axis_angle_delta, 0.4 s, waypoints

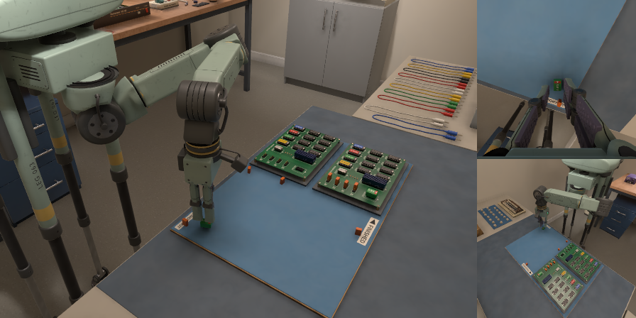R 570 -83 61, 0 0 -100, 22 -97 0, 25. Base. Camera 877 -584 585, -35 75 -56, 90 43 1

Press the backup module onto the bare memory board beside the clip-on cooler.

position: -0.1 -0.1 -0.1; rotation: -0.99 0.00 -0.15 0.3
base: 0.0 0.0 0.0
